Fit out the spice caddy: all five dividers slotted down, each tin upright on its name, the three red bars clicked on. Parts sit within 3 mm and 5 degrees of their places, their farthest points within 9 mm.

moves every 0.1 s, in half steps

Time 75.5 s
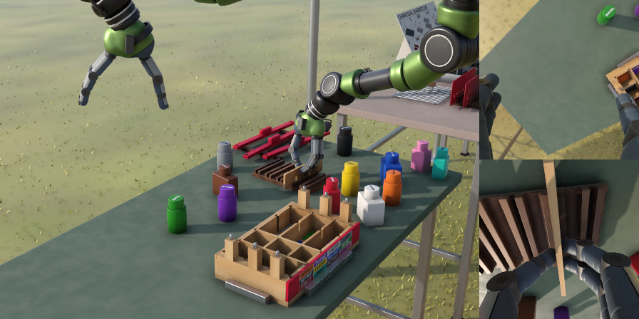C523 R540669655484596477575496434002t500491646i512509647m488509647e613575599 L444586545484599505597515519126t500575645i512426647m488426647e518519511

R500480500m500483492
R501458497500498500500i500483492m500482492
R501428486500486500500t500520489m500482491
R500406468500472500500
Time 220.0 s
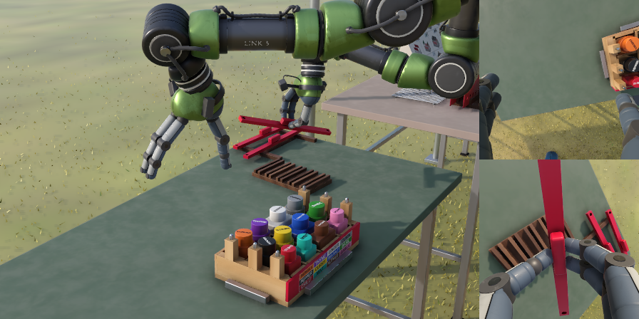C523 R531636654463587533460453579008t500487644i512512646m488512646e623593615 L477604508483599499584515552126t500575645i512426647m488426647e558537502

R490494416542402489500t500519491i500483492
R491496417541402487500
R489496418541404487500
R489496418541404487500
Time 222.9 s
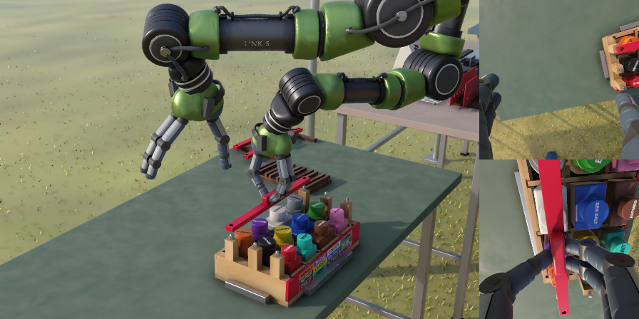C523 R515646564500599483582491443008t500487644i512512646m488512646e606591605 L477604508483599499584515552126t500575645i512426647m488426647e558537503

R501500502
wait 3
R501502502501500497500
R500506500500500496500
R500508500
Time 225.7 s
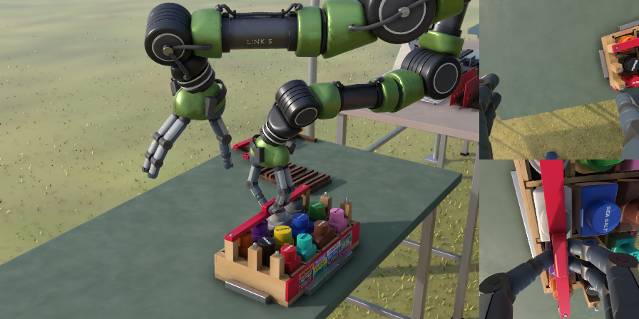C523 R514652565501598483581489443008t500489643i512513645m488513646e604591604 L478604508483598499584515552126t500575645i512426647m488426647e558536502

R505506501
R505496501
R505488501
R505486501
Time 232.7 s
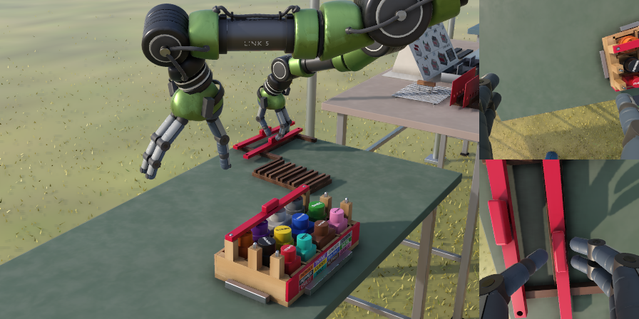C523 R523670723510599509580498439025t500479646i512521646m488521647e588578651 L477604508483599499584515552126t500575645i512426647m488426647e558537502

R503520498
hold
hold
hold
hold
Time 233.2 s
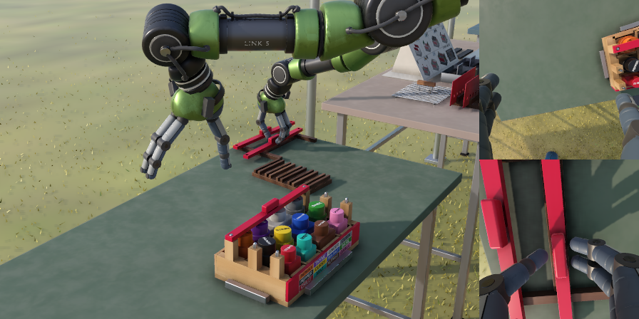C523 R524672723510599510579498439025t500479646i512521646m488521647e587577652 L477604508483599499584515552126t500575645i512426647m488426647e558537502

hold
hold
R503496498
hold
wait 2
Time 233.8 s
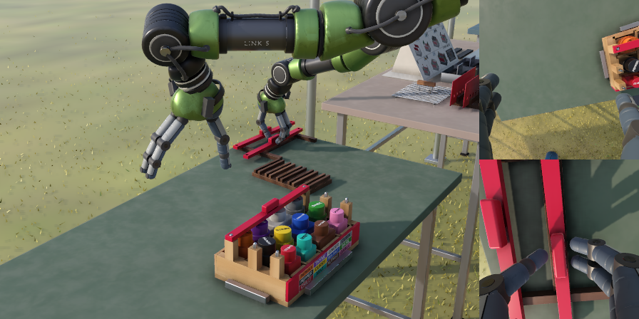C523 R524672723510599510579498439025t500479646i512521646m488521647e587577652 L477604508483599499584515552126t500575645i512426647m488426647e558537502

Rt500504500i500496500m500495500
Rt500505500
Rt500505500i500495500m500495500
Rt500505500i500495500m500494500
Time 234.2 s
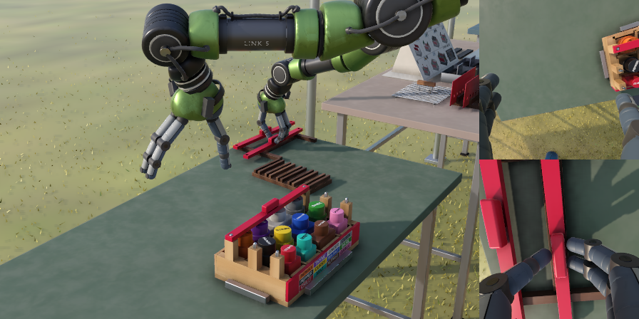C523 R524672723510599510579498439015t500484646i512516646m488516647e587577652 L477604508483599499584515552126t500575645i512426647m488426647e558537502

Rt500505500i500495500m500495500
Rt500505500i500495500m500494500
Rt500501500i500499500m500498500
Rt500509496i500494498m500492497
Rt500517492i500488495m500486494
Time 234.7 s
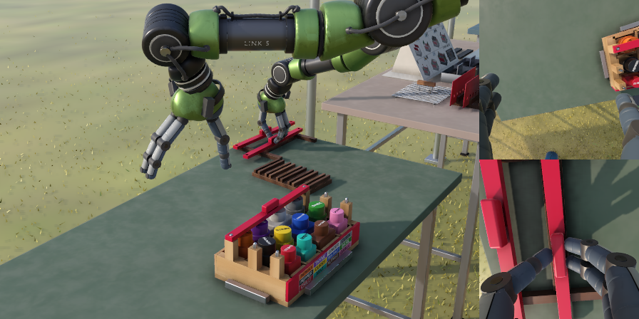C523 R524672723510599510579498439011t500486646i512514647m488513648e587577652 L477604508483599499584515552126t500575645i512426647m488426647e558537502

Rt500522488i500483492m500482491
R502494499
R502476496500496500500i500483492m500481491
R503454494500492500500t500520490
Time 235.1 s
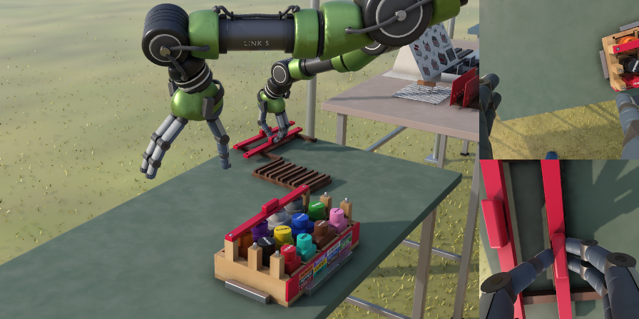C523 R524672723510599510580498440008t500488644i512513646m488513647e587578651 L477604508483599499584515552126t500575645i512426647m488426647e558537502

R503424477500480500500
R504402456500466500500
R506394423500452500500
R506400395499442498500
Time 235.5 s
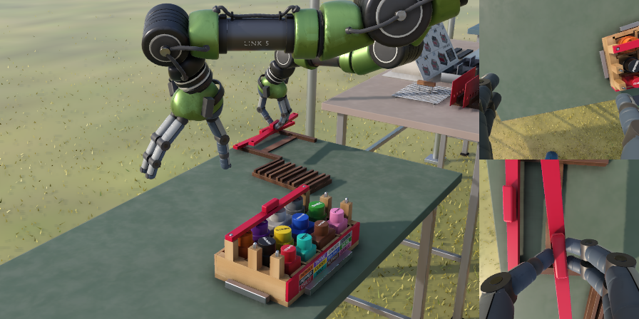C523 R524657717508599512589498454008t500488644i512513646m488513647e596585642 L477604508483599499584515552126t500575645i512426647m488426647e558537502

R506416371499434498500
R505432358499428498500
R505450351499422498500
R506462348498418497500
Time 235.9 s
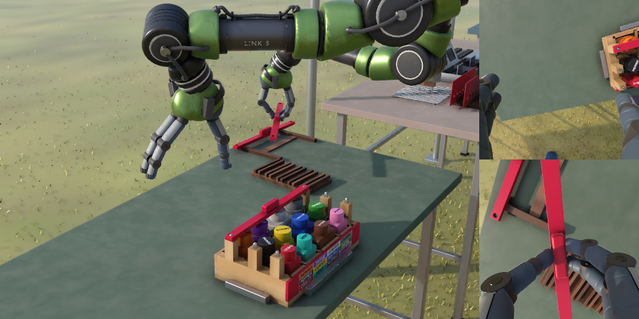C523 R524644694504599515600497494008t500488644i512513646m488513647e607591629 L477604508483599499584515552126t500575645i512426647m488426647e558537502

R506472348498416497500
R505478351499416498500
R506484355499416498500
R505488358499416498500
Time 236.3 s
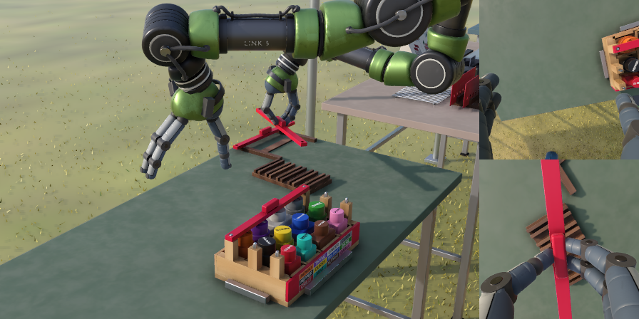C523 R525640668498599515590496542008t500488644i512513646m488513647e615593620 L477604508483599499584515552126t500575645i512426647m488426647e558537503

R506492360499416498500
R506496360499416498500
R504498361501416497500
R504500361501414497500
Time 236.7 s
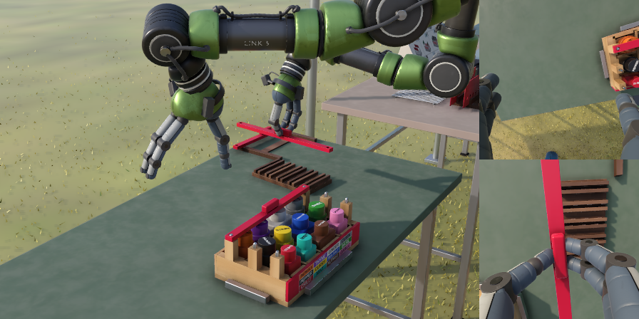C523 R525639644491599514559494581008t500488644i512513646m488513647e620593616 L477604508483599499584515552126t500575645i512426647m488426647e558537503

R504500361501414497500
R506500360499416498500
R505500358499416498500
R506502355499416498500
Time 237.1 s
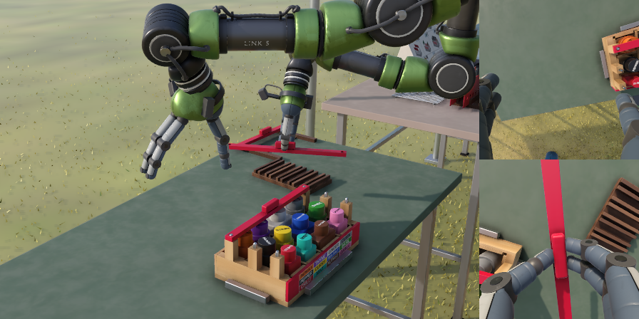C523 R526639623487599510518493598008t500488644i512513646m488513647e620593615 L477604508483599499584515552126t500575645i512426647m488426647e558537503

R505502351500416500500
R503500347500416500500
R504500345500420500500
R503500343502422499500
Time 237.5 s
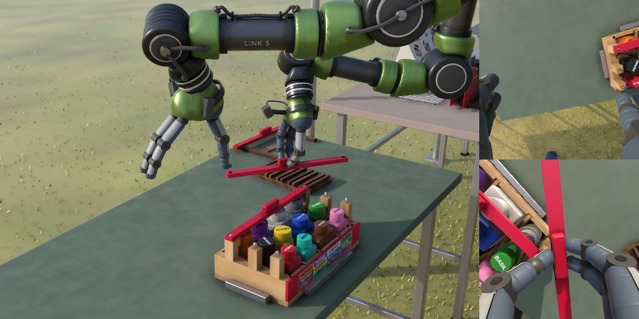C523 R526639597484599503469492595008t500488644i512513646m488513647e615593614 L477604508483599499584515552126t500575645i512426647m488426647e558537503

R503500343500428500500
R503502343500434500500t500519491i500482492m500480491
R504508356500444500500
R503516375500454500500
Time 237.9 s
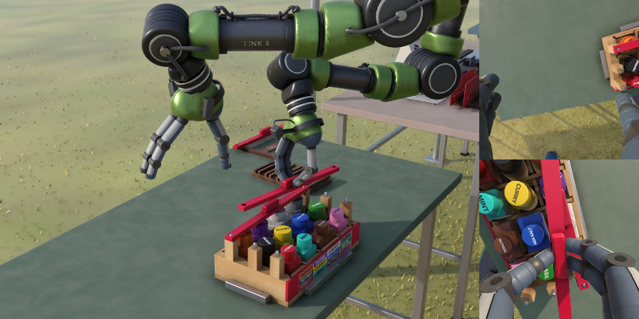C523 R527640567483599497430490571008t500488645i512513646m488513647e606591608 L477604508483599499584515552126t500575645i512426647m488426647e558537503

R503528415500468500500
R504536451500482500500
R502528480498492501500
R503516494
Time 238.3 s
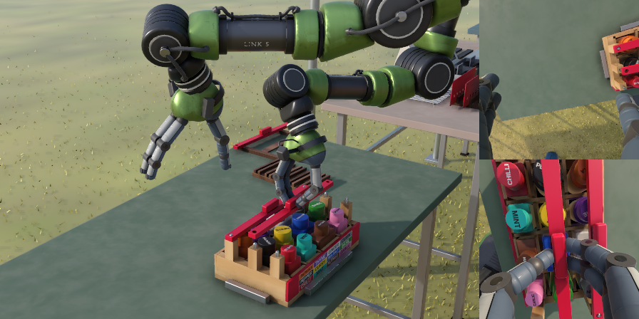C523 R527645556484599495420490560008t500488645i512513646m488513647e602590604 L477604508483599499584515552126t500575645i512426647m488426647e558537503

hold
hold
hold
hold
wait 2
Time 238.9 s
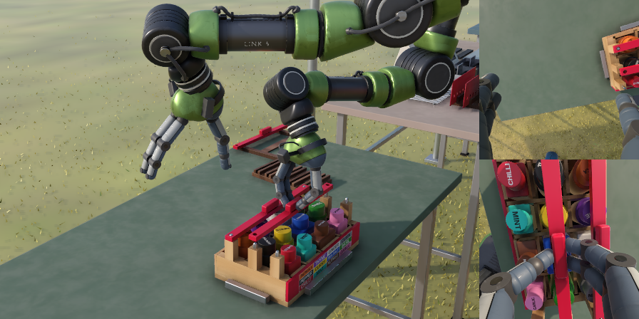C523 R527646556484599494420490559008t500488645i512513646m488513647e602590604 L477604508483599499584515552126t500575645i512426647m488426647e558537502

R501498502
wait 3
R502504499498498497500
R502508499497498495500
R502510499
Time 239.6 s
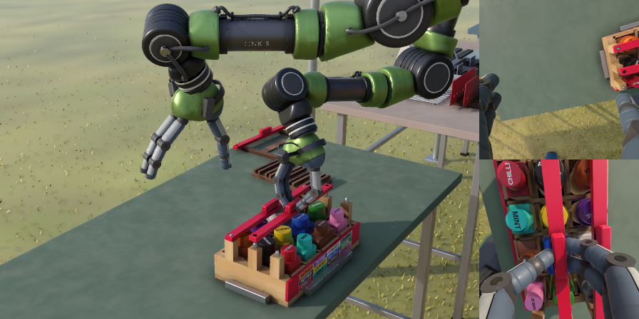C523 R527646556485599493420492559008t500488645i512513646m488513647e601590604 L477604508483599499584515552126t500575645i512426647m488426647e558537502

R502508499
R502506499
R502506499
R503506501
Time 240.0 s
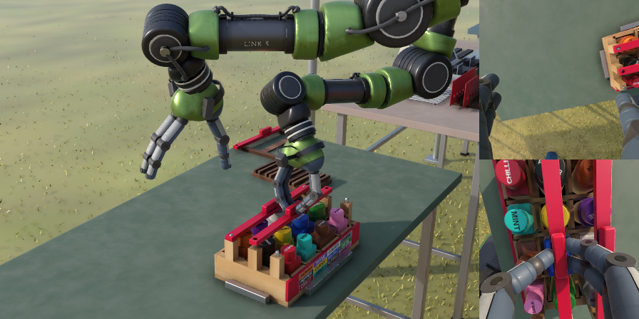C523 R527648556486599493420493559008t500488645i512513646m488513647e600590604 L477604508483599499584515552126t500575645i512426647m488426647e558537502

R504506502
R504506502
R503506501
hold
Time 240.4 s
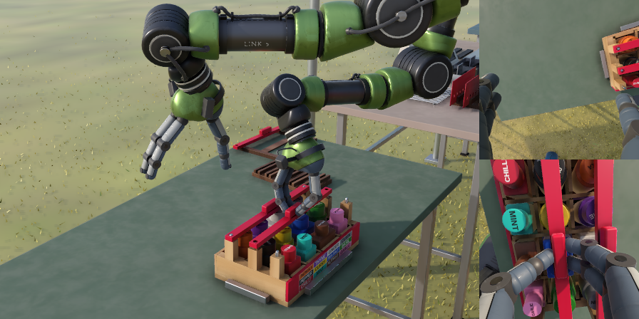C523 R527649556486599493420493559008t500488645i512513646m488513647e600590604 L477604508483599499584515552126t500575645i512426647m488426647e558537502

hold
hold
R502504499499500498500t500518492i500481491m500480490
R502508499
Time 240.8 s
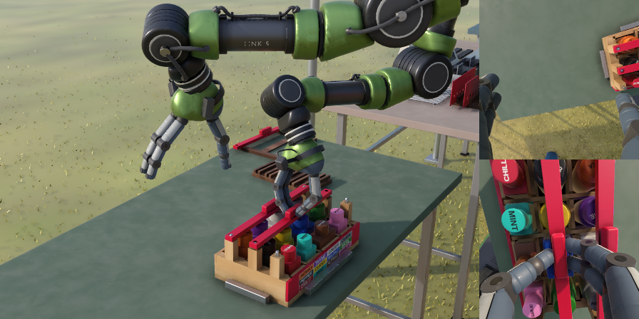C523 R527650556486599493419493559008t500488645i512513646m488513647e600590604 L477604508483599499584515552126t500575645i512426647m488426647e558537503

R503514501
R504520500
R504526500
R504534500
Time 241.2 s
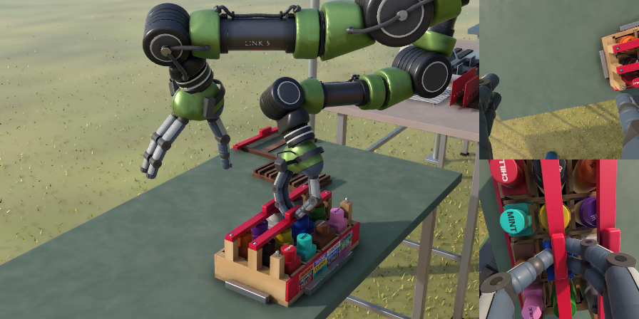C523 R527651556487599492419494559008t500488645i512513646m488512646e600589604 L477604508483599499584515552126t500575645i512426647m488426647e558537503

R504538500t500521489i500484493m500482493
R505538501
R505536501
R505534501
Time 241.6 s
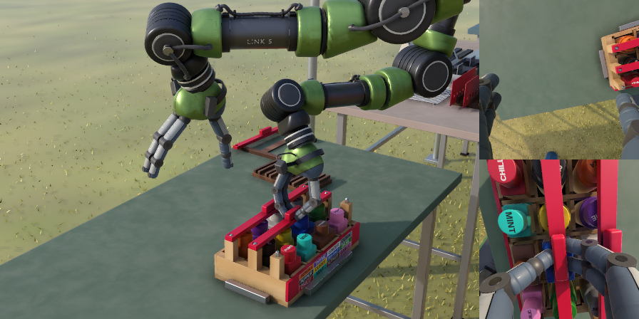C523 R527652556486599492419493559007t500488644i512513646m488512644e599589604 L478604508483598499584515552126t500575645i512426647m488426647e558536502

R505522501
R505510501
R505500501
R505492501
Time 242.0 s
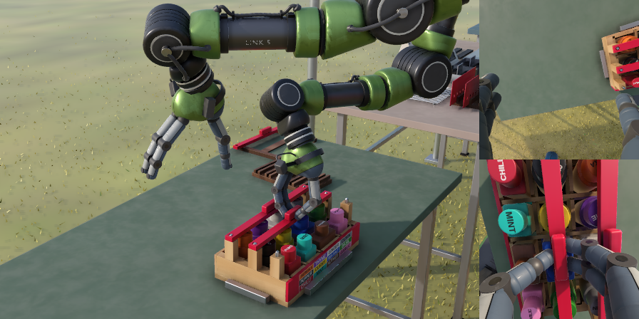C523 R527652556487599493419493559008t500488644i512513646m488512645e599590604 L477604508483599499584515552126t500575645i512426647m488426647e558537502

R505490501
R505490501
hold
R504490500
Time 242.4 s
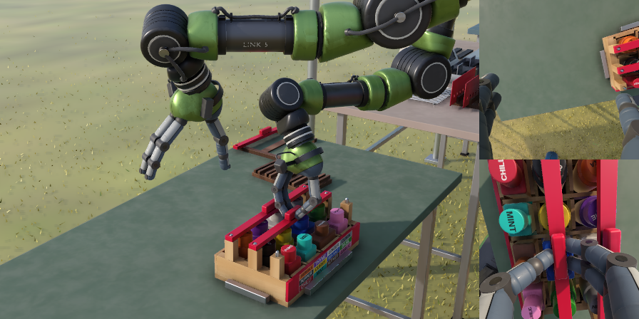C523 R527651556487599493419494559008t500488644i512513646m488513646e600590604 L477604508483599499584515552126t500575645i512426647m488426647e558538502

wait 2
R503496501t500511496i500491497m500490497
R503498501500500500500t500499500i500499500m500499500
Rt500498500i500501500m500501500
R503496501t500497500i500503500m500502500
